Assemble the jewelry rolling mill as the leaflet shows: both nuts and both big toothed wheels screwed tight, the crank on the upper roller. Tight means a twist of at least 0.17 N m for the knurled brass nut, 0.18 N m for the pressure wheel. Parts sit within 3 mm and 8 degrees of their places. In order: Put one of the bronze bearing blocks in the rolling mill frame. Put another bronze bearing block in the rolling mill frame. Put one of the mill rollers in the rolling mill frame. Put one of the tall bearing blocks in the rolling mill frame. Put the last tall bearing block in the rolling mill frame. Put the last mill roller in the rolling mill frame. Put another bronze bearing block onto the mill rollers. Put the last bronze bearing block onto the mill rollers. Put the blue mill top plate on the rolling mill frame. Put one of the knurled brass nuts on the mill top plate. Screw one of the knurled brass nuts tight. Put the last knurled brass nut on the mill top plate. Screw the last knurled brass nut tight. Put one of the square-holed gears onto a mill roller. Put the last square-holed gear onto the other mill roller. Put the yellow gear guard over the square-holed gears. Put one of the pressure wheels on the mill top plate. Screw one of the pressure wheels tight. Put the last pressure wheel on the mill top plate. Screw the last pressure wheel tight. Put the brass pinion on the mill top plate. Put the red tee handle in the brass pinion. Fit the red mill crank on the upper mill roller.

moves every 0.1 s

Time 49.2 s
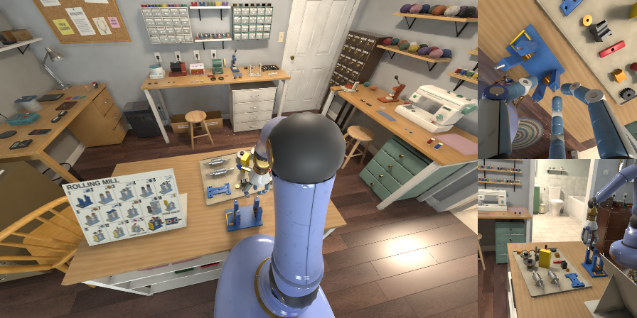C545 R521653347496600500583504556033t500457647i513508647m486507647e523535288

R482498523503464500500
R483499522504463500500
R484500521504463499500
R485501520504464499500
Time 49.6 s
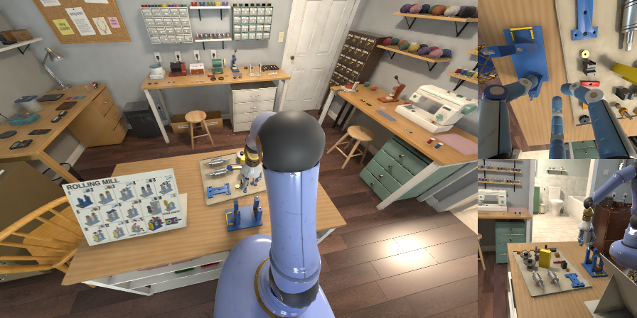C545 R514652357496600502541500591033t500457647i513508647m486507647e520538294

R485502520503464499500
R486502519503463499500
R487503518504464499500
R487503518504464498500
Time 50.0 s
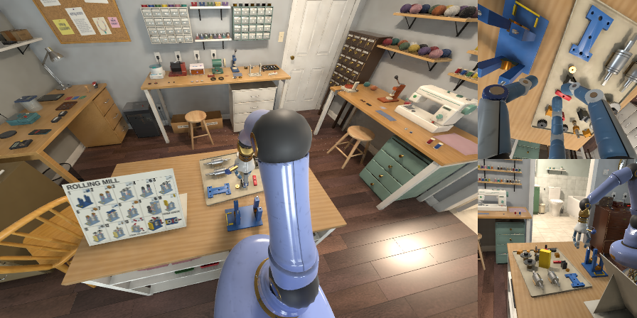C545 R507653367496600504480495598033t500457647i513508647m486507647e519541300

R487503517503464498500
R487504517503464498500
R487504517504463498500
R487504517504464497500
